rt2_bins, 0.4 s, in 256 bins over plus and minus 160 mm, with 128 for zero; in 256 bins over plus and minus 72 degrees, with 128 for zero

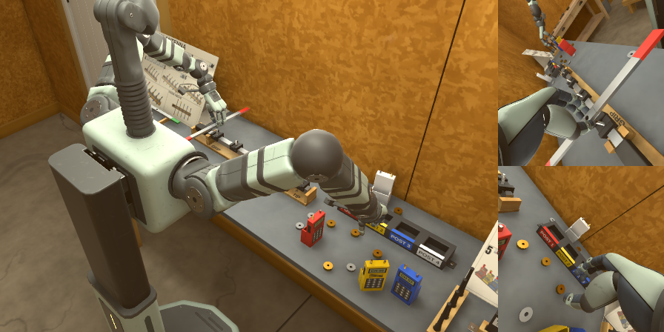R 406 -441 138, 1 0 -100, 100 2 1, 33, tips 13 17 104, 20 62 105, 5 62 105, -8 34 55. L 498 241 114, 0 0 -100, 6 100 0, 9, tips 12 -29 104, 20 -51 104, 5 -51 105, -8 -36 47. Base. Camera -376 -762 1031, 55 53 -65, 68 -73 -2

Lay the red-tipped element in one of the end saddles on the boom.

0 128 128 128 128 128 128 152 128 128 128 128 128 128 128 128 128 128 128 128 129 129 127 128 128 128 255 128 128 128 128 128 128 128 129 127 128 128 128 128 128 128
